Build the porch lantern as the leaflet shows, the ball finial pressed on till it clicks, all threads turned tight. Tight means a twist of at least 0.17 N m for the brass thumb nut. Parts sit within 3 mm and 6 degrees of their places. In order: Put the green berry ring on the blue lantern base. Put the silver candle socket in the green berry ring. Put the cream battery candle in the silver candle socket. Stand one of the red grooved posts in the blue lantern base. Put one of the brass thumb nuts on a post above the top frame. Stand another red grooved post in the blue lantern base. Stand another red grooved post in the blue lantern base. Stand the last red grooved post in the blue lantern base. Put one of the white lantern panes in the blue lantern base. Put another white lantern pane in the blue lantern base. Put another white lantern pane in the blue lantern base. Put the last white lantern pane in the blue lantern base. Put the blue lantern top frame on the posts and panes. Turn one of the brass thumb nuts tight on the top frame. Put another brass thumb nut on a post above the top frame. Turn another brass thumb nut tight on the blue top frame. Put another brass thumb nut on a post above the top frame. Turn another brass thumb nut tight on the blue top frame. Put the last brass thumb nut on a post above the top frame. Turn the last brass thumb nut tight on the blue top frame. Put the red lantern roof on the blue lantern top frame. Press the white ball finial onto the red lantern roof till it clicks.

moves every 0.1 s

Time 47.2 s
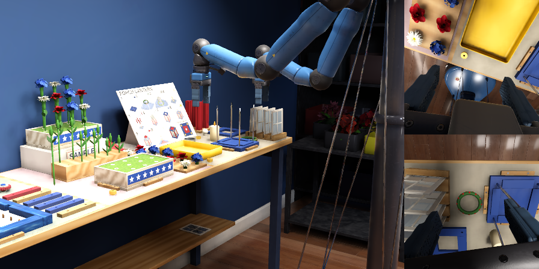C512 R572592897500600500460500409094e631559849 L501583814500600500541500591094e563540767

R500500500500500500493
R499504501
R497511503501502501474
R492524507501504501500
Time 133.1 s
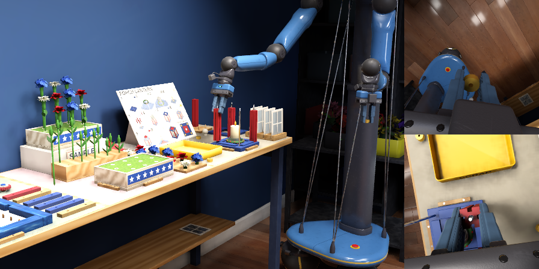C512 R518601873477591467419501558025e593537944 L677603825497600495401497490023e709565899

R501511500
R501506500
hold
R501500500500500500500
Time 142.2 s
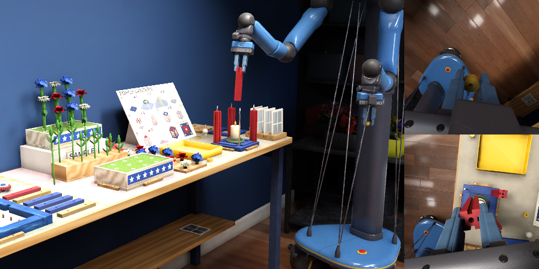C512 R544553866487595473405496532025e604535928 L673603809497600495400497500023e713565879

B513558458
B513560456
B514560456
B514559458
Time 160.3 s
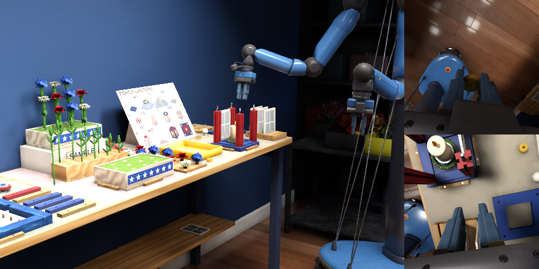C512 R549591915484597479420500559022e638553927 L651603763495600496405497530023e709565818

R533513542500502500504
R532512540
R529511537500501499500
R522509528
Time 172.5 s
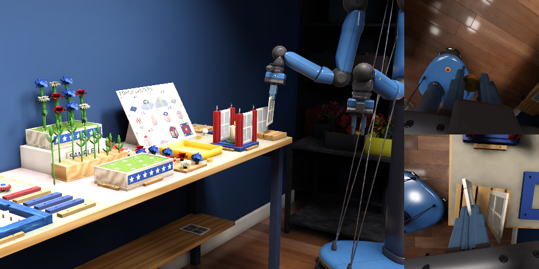C512 R587593920484596479405491530003e671565927 L651603763495600496405497530023e710565818

R502492471506458510500
R500491470507454511500
R497490472508452511500
R491488477511451511500
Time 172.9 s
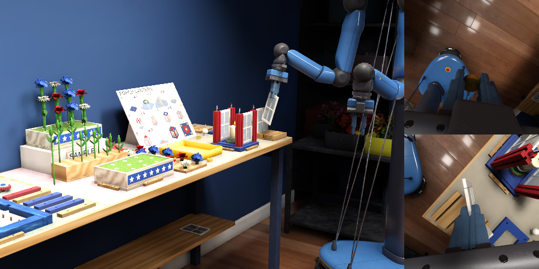C512 R587589908483596478408477469003e670565925 L651603763495600496405497530023e710565818

R486487483513451512500
R482488487514452512500
R479488490515452511500
R478487491517452510500
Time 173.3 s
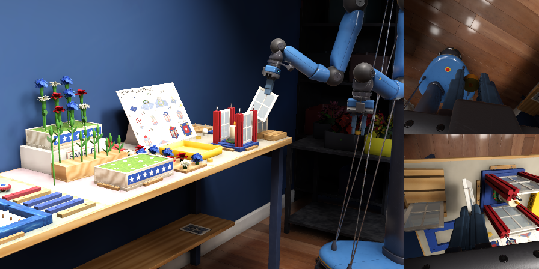C512 R578583901479597487468480407003e662563922 L651603763495600496405497530023e710565818

R478487491518452509500
R479488491518451507500
R480488491518451506500
R482488490518452505500
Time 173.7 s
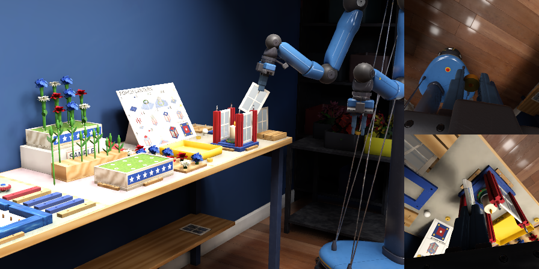C512 R569578897475597497541507409003e652560918 L651603763495600496405497530023e710565818

R482488490519452504500
R482488491519451502500
R483488491519451500500
R483488492519452499500
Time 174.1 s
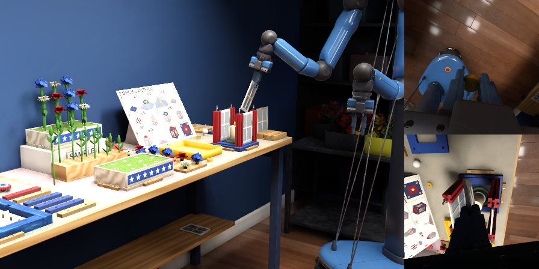C512 R561573893472596505590528466003e644556913 L651603763495600496405497530023e710565818

R482488492520452498500
R482488494520452497500
R482488495519453496500
R485490496518457494500
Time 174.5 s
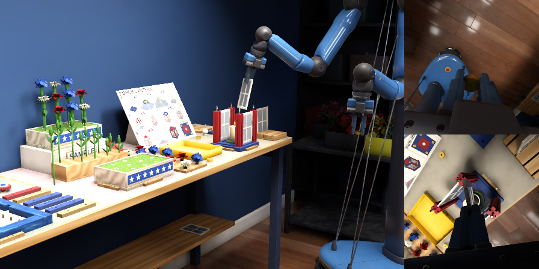C512 R553568890471595513589521541003e637551908 L651603763495600496405497530023e710565818

R489493498516462494500
R493496499513469494500
R496497499510476495500
R498498499507483496500
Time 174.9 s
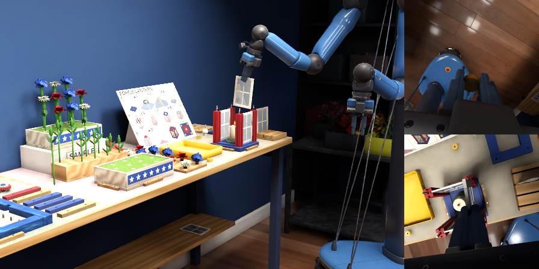C512 R550566889472594518564504577003e632547905 L651603763495600496405497530023e710565818

R499499500504489497500
R500499500502495498500
hold
hold
hold
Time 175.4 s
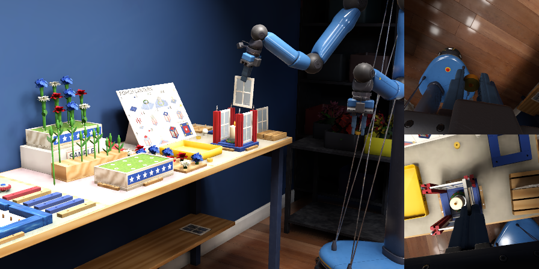C512 R550566889473594519558500581003e632546905 L651603763495600496405497530023e710565818

R500504500
R500507499
R501506499
R502503499
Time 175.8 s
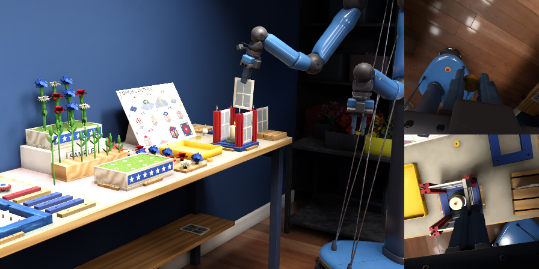C512 R550568889474594519558500581003e632547905 L651603763495600496405497530023e710565818

R502503499
R501504500
R500503500
R500502500500499500500
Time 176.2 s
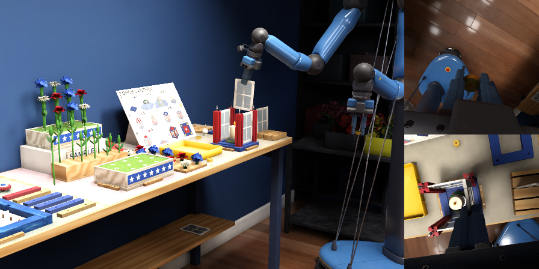C512 R550569889473594519558500581003e633547905 L651603763495600496405497530023e710565818

hold
hold
R496510503497500496500
R493519505496500494500
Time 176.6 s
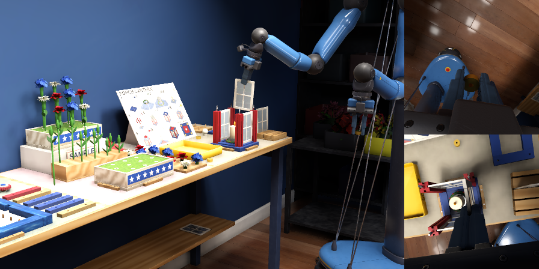C512 R550569889474595518558500582004e632547905 L651603763495600496405497530023e710565818

R494532505497499495500
R495546504498499496500
R493556505
R493543503
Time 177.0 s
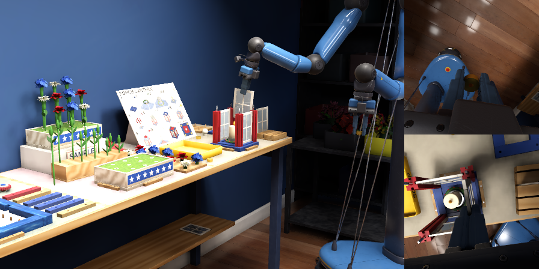C512 R549584889480597515557499582004e633548907 L651603763495600496405497530023e710566818

R498539502
R501534501
R501527501
R500521501
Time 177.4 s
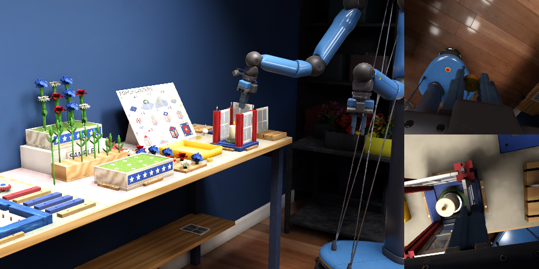C512 R548597890480597515557499582004e635550908 L651603763495600496405497530023e709565818

R499517501
R499514500501500501515
hold
R501502500
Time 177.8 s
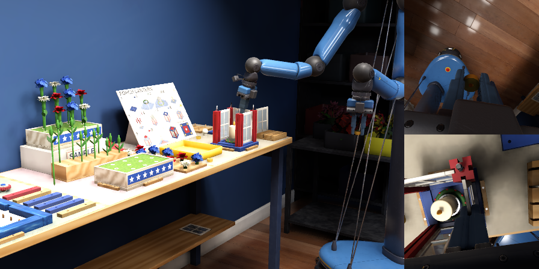C512 R548604890480597515557499582003e635550908 L650603763496600496405497530023e709565818

hold
hold
hold
hold
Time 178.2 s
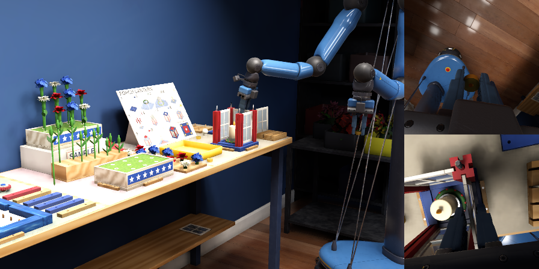C512 R548604890479596516557499582018e636550908 L651603763495600496405497530023e710565818

R499500500
hold
hold
hold
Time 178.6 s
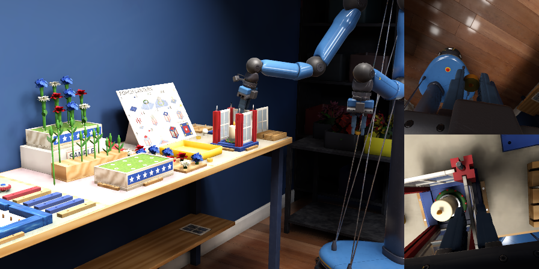C512 R548604890478596516557499582018e636550908 L651603763495600496405497530023e709565818

R500485500
R500472501499501500500
R502471503497508501500
R504478506494516503500
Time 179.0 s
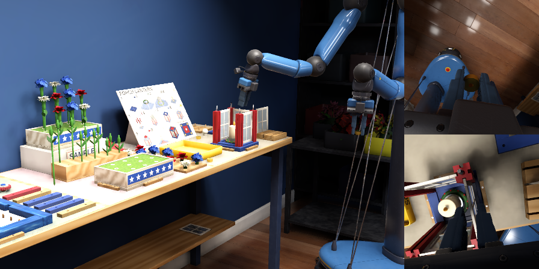C512 R549594890478597514564503577018e636550908 L651603763495600496405497530023e709565818

R506488509490526505500
R508498512487535505500
R510502514484541505500
R510502515482545505503
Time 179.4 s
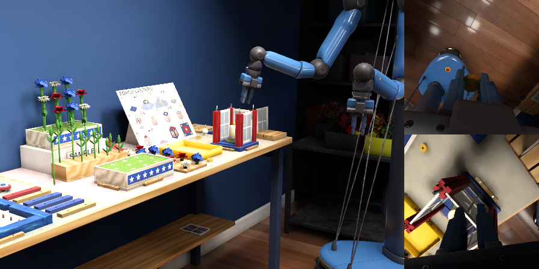C512 R552592896476597506593521529018e640554913 L651603763495600496405497530023e709565818

R511503516481547504500
R511503516481547503500
R511503515481547502500
R511502515480547500500
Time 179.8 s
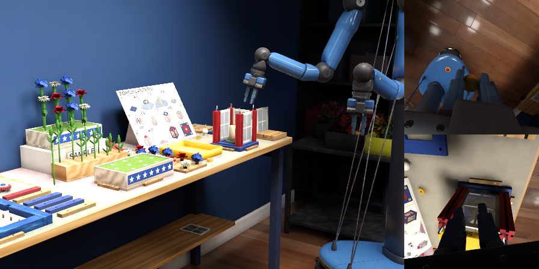C512 R557594903473596495586522454021e648558919 L651603763495600496405497530023e709565818

R510502516480546499500
R510502516479546498500
R511503515479546496500
R511503516478546495500
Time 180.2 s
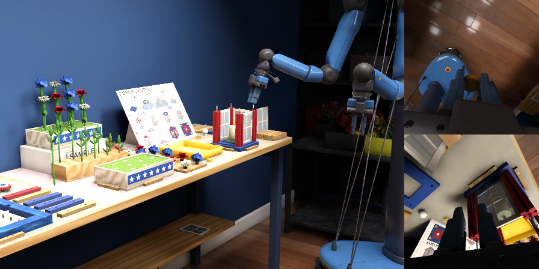C512 R561595909470595486543500410021e655561923 L651603763495600496405497530023e709565818

R511502516478546494500
R510501515478545492503
R510502515478544491500
R511502516477544490500
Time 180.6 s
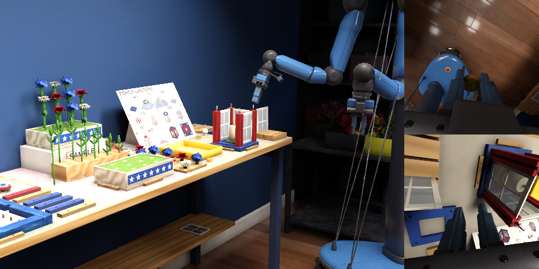C512 R565595916468592476474467409021e661563927 L651603763495600496405497530023e710565818

R511502516477544489500
R511502515477544488500
R511502515476543487500
R510502516476542485500
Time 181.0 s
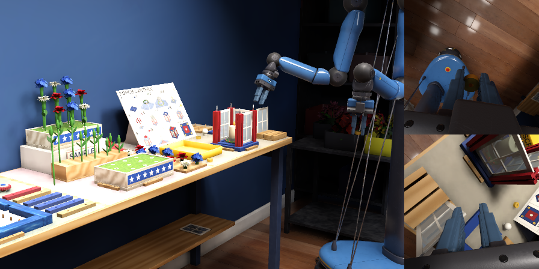C512 R571597924465587465416454470024e667564929 L651603763495600496405497530023e710565818

R510501516476541484500
R510501515476540484503
R510502514478536484500
R509502512480531485500
